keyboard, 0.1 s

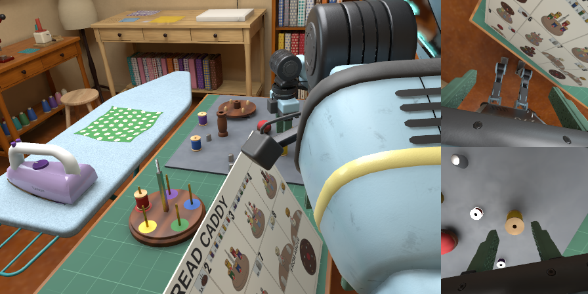R 149 513 907, 0 100 0, 20 0 -98, 50. L 103 293 285, 0 100 0, -10 0 100, 110. Base. Camera 592, -4 52 86, 100 7 0

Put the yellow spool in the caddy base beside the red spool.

R> f8
